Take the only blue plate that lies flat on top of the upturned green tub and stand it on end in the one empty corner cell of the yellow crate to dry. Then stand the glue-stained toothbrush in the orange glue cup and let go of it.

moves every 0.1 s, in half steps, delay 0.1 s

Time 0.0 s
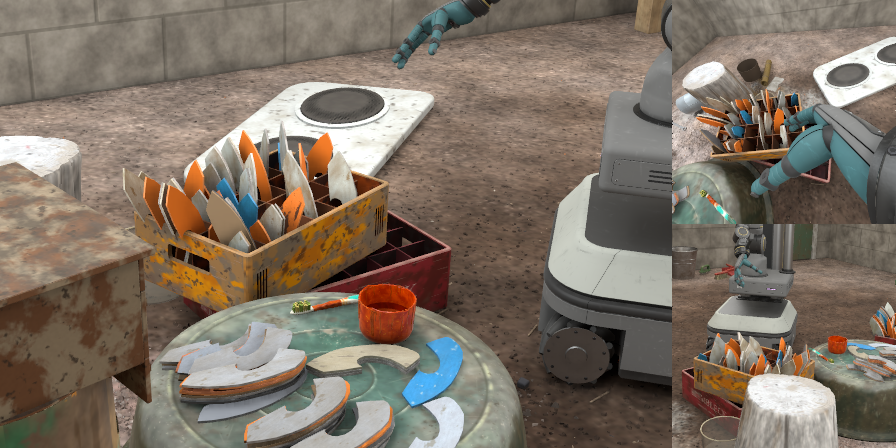C525 R539626680453561436450541576081t513490603i518589604m503590605e638542675

hold
R500506500
R500520500e498518500
R500538502e498536500
R500550502e500550500
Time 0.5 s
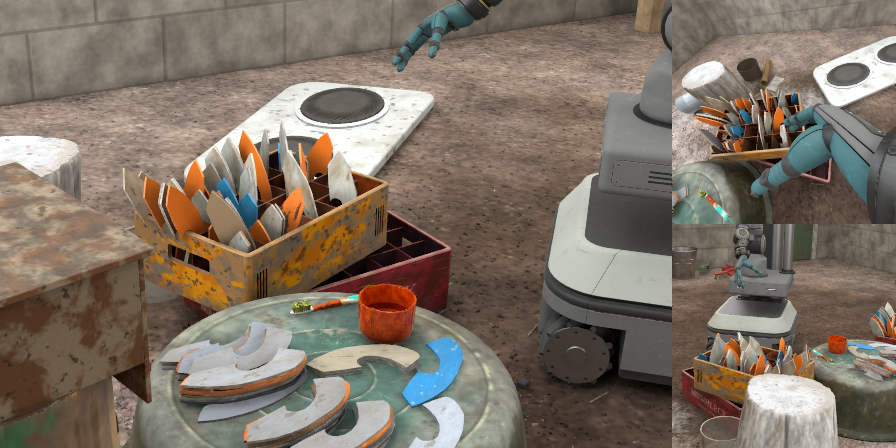C525 R539630680453561436450541576081t513490603i518589604m503590605e637544675

R500550502e500552500
R500542500e504546499
Re504530499
hold
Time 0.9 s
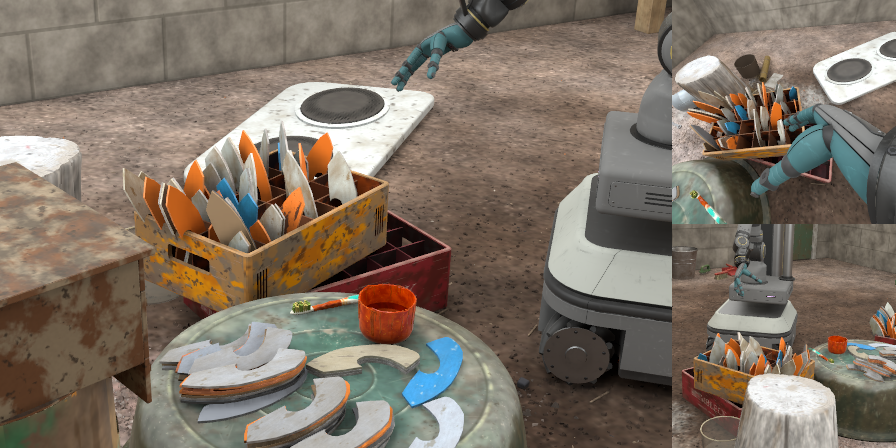C525 R539637680453561436450541576081t513490603i518589604m503590605e638553675

hold
hold
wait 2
Ri499500500m500496500
Ri498500500m500476497
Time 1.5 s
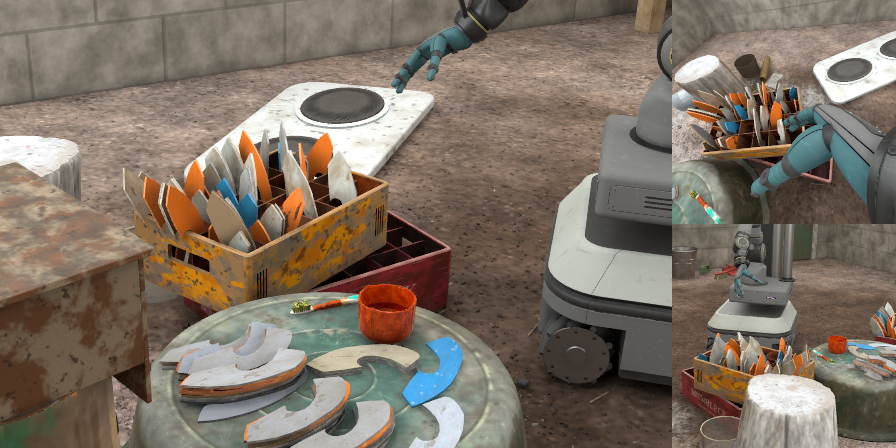C525 R539637680453561436450541576081t513490603i518589604m503589605e638553675

Ri496500500m501455480
Ri496500500m501455466
Rm501472462
Rm501490476
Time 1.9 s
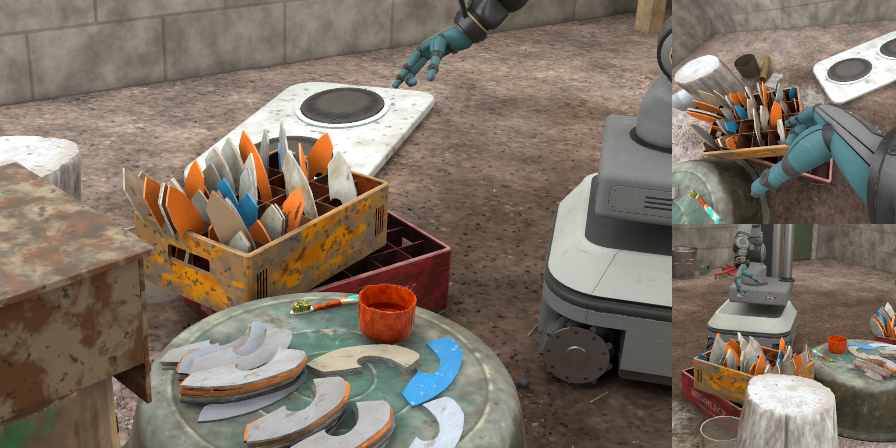C525 R539637680453561436450541576061t513490603i514588604m504539574e638553675

hold
Rm500499496
R498502499t500501500i499500500
R491508488504496499500m500500499
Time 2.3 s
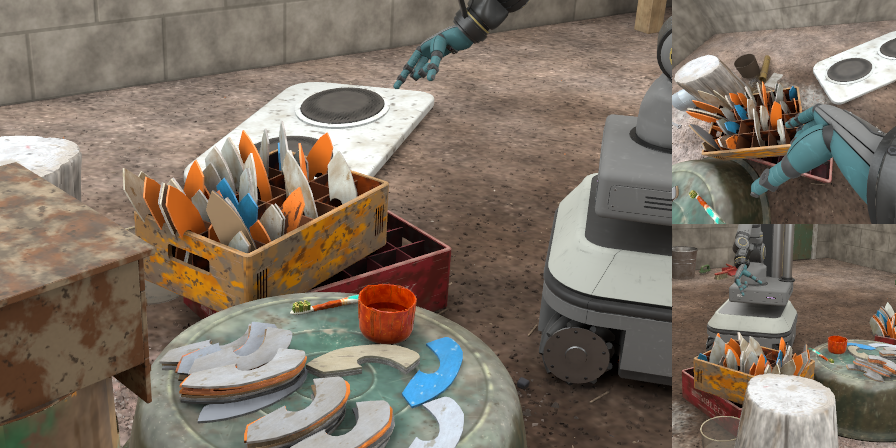C525 R539637680453561436450541576060t513490603i513588604m505536563e638553675

R483516471510492498500t500502501i500498501
R468528446516486498500t500503501
R459540424522480497500t500506501
R453548409526476496500t500505501i500497501
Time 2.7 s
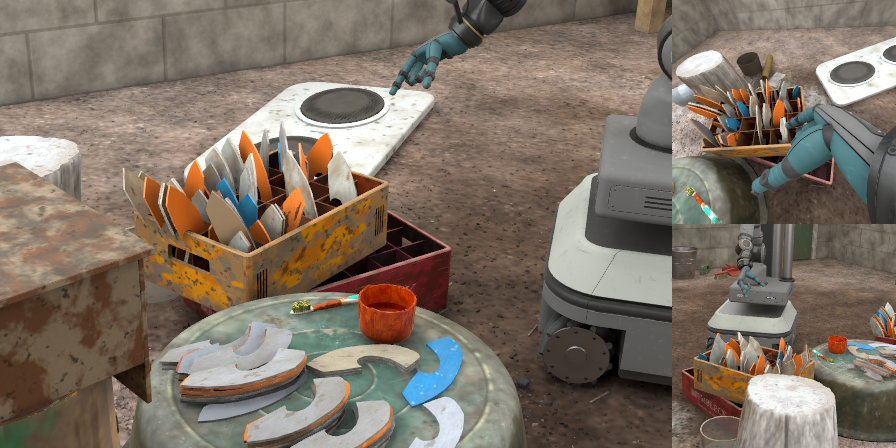C525 R536640674457565438446537576056t513492604i513586605m505537563e632554674

R453552400530474495500t500512502i500489502m500500498
R457552393530474497500t500502499i500496499m500500499
R463552390530474497500t500503496i500498498m500500501
R472550385528474497500t500501494i500500494m500500501
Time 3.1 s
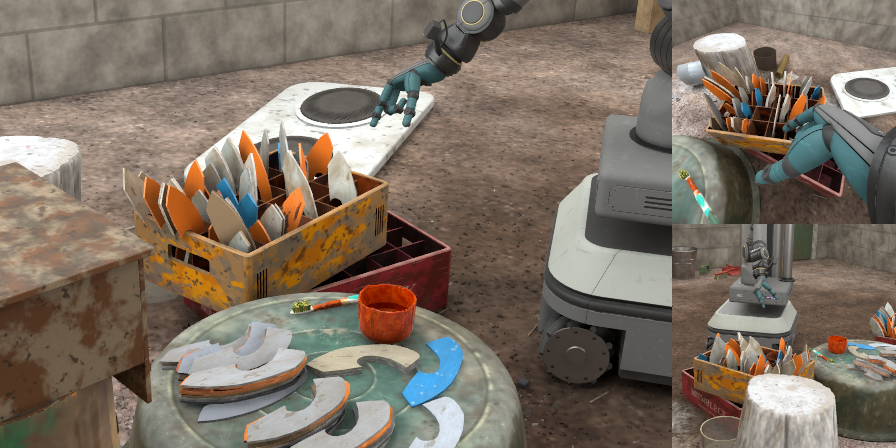C525 R528650656469577444435526572044t513500605i513578606m505537561e620559661

R480548383528474495500t500507499i500494501
R490548383526476496500t501518500i501481499m500500497
R496548382526476496500t500500497i500498495m500500499
R504548382526476498500t500496494m500500501
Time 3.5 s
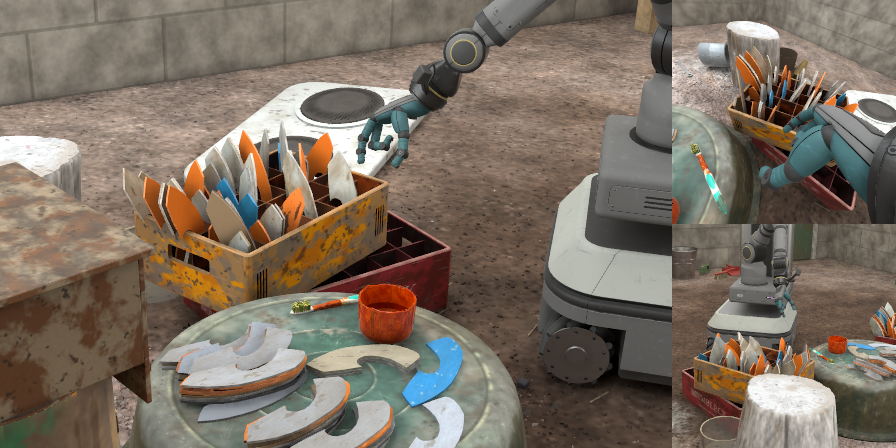C525 R524661634481588456424516563027t514512602i513566603m505537561e617569640

R510546382526476498500t499494492i499507493
R517546385526478496500t499500494i499500494m500500501
R523546385524478496500t500503494i500497494
R532544385524478496500t500505495i500496495
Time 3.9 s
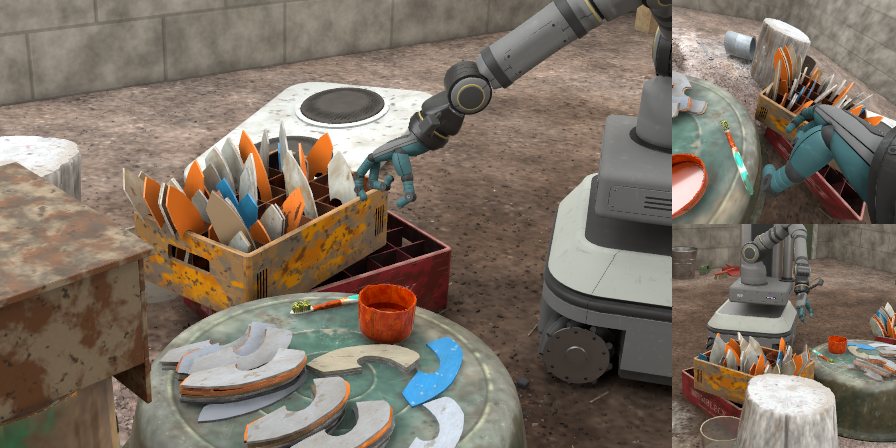C525 R527670613489594468416508553034t513507594i513571594m505537563e622583623

R538544388524478496500t500504499i500498500
R545542390524478496500t500510499i501490498m500500498
R550544393522478497500t500502499i500497499m500500499
R555542396522480497500t500503499i500497498
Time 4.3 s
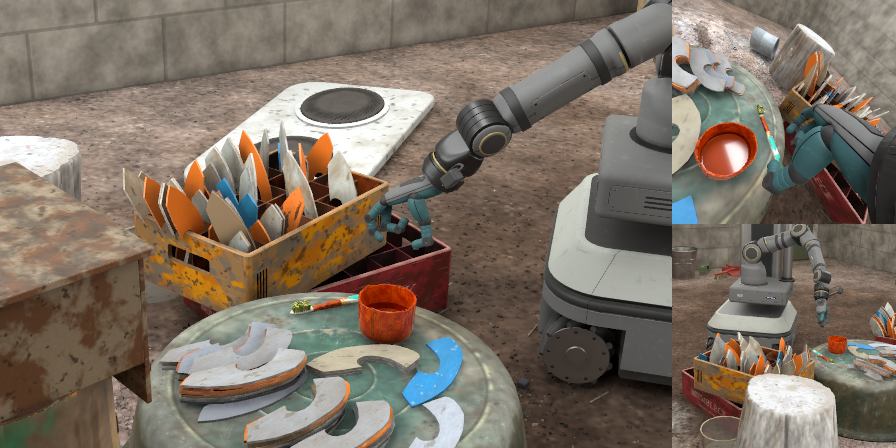C525 R533677596495598480410504544024t513514592i513564592m505537562e628595614

R559542397522480497500t500498499i500503500m500500501
R561540403520480497500
R560538407518482498500
R550530426516486496500
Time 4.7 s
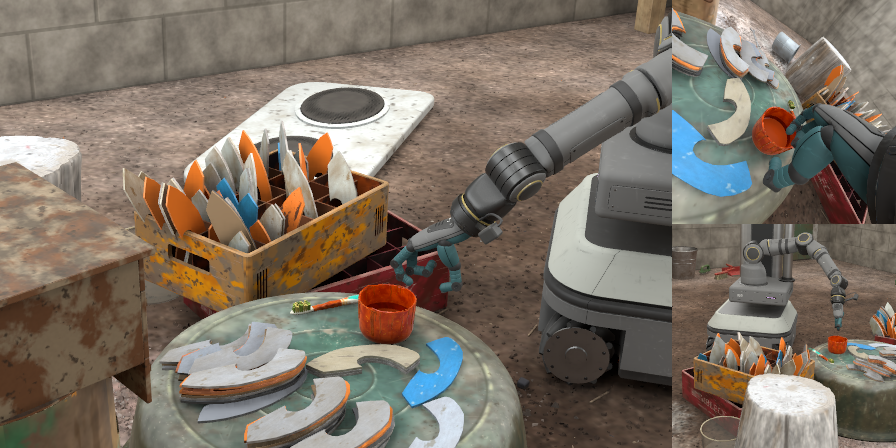C525 R543684578498600493405501532026t513513590i513566591m505537562e633607609

R536522444512488497500
R520512471
hold
R501500498
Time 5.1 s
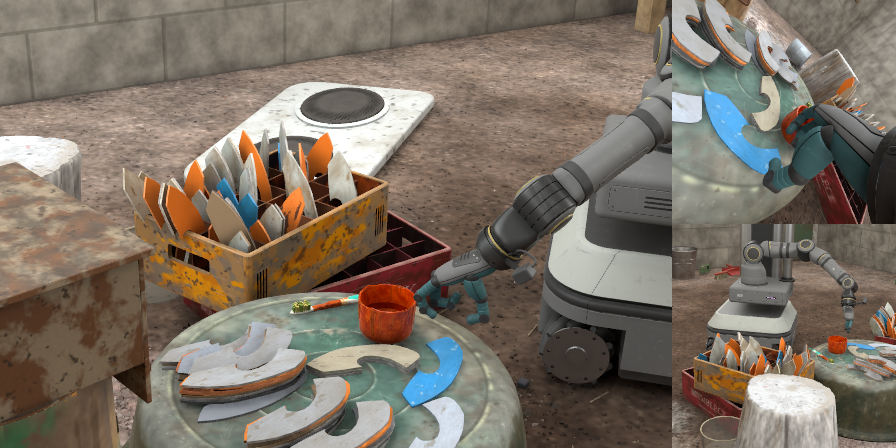C525 R549688568500600500404500526026t513513590i513566591m505537562e633612608

hold
R500498500500500500500
hold
hold
hold
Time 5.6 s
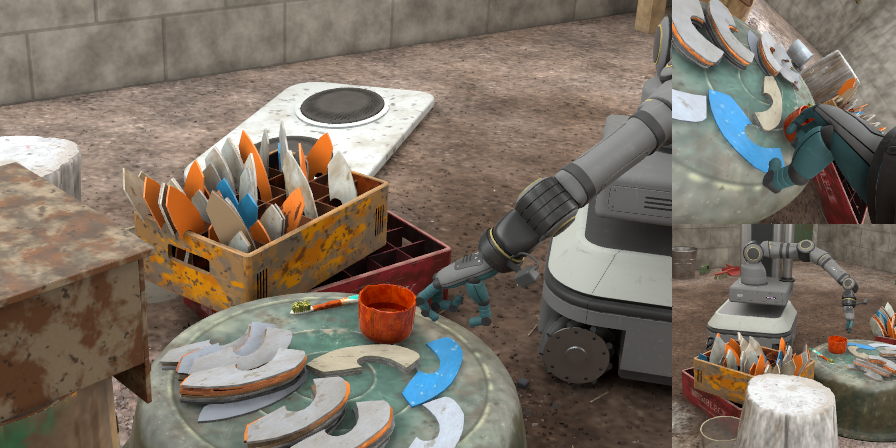C525 R549688568500600500403500526026t513513590i513566591m505537562e633612608

hold
hold
R498498500
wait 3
R500512500
R498528499
R497548497
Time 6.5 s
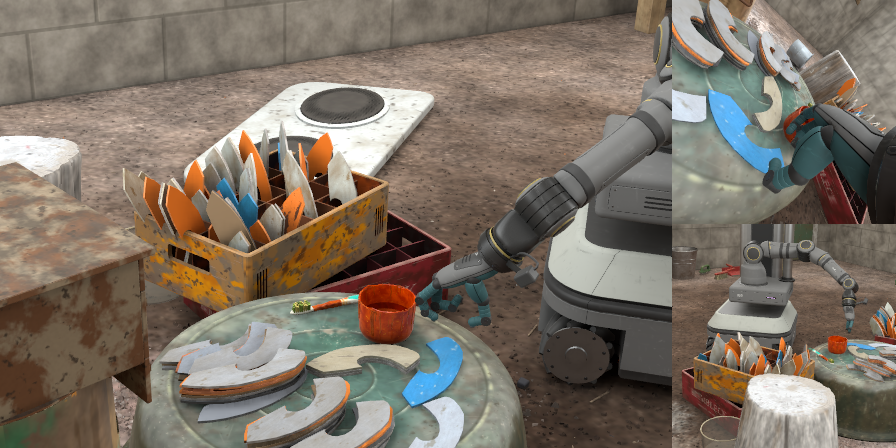C525 R549690568500600500404500526026t513513590i513566591m505537562e633613608

R497558495
R499560496
R500552498
R500540500
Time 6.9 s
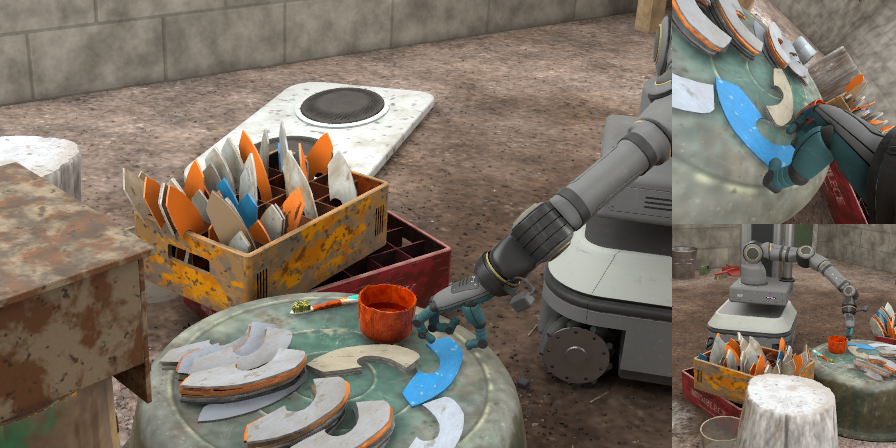C525 R549700567500600500404500526026t513513590i513566591m505537562e630621609

R500528500
R500516500
hold
hold
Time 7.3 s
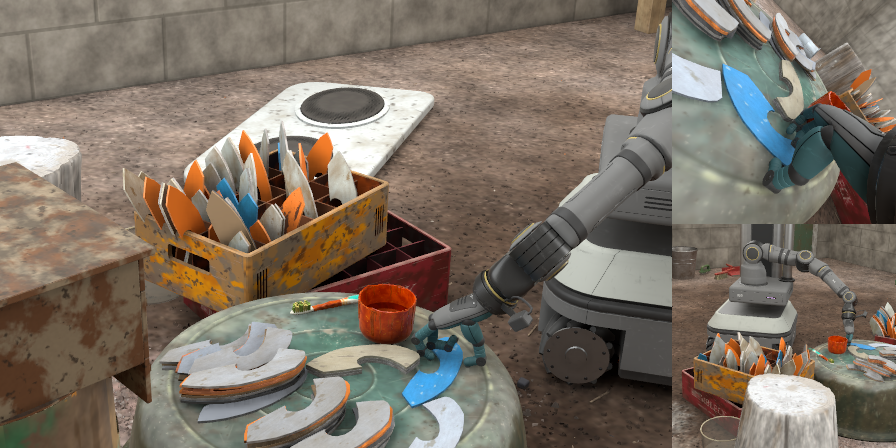C525 R549704567500600500404500526026t513513590i513566591m505537562e628624610

Rt501502500i500498500
Rt501504500i500495501
hold
R500504502t501504500
Ri501496500
Ri500495500
